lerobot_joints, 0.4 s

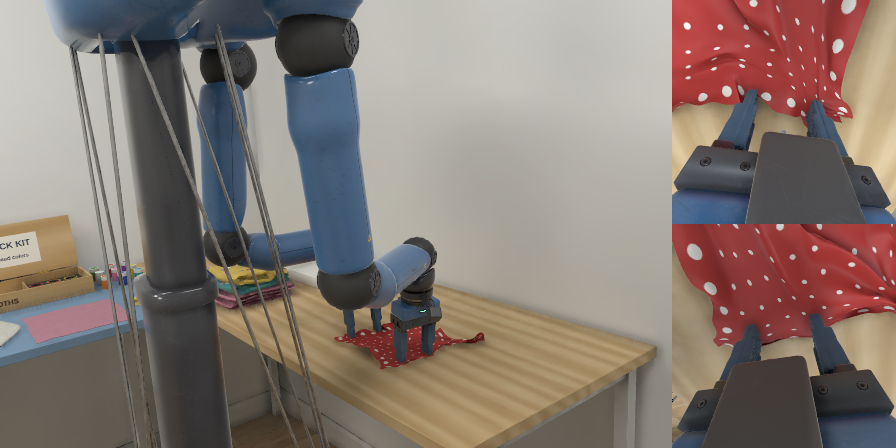R joints -37 1 87 6 -84 -55, 368 32 815, 0 13 -99, 100 3 0, 58. L joints 5 -13 102 7 -90 -100, 345 215 814, -1 -12 -99, -100 8 0, 58. Torso joints 777. Base. Camera -304 -1041 1368, 42 88 -20, 89 -44 -7
{"right_j1.pos": -37.0, "right_j2.pos": 1.4, "right_j3.pos": 87.4, "right_j4.pos": 6.2, "right_j5.pos": -84.5, "right_j6.pos": -55.1, "right_grip.pos": 62, "left_j1.pos": 5.3, "left_j2.pos": -13.3, "left_j3.pos": 102.1, "left_j4.pos": 6.6, "left_j5.pos": -89.9, "left_j6.pos": -99.7, "left_grip.pos": 61, "t1.pos": 777.1, "forward.pos": 0.0, "left.pos": 0.0, "turn_left.pos": 0.0}

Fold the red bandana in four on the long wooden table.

{"right_j1.pos": -33.2, "right_j2.pos": -0.7, "right_j3.pos": 88.9, "right_j4.pos": 6.3, "right_j5.pos": -84.7, "right_j6.pos": -58.8, "right_grip.pos": 62, "left_j1.pos": 8.4, "left_j2.pos": -13.0, "left_j3.pos": 101.4, "left_j4.pos": 6.5, "left_j5.pos": -89.6, "left_j6.pos": -102.9, "left_grip.pos": 61, "t1.pos": 776.4, "forward.pos": 0.0, "left.pos": 0.1, "turn_left.pos": 0.0}
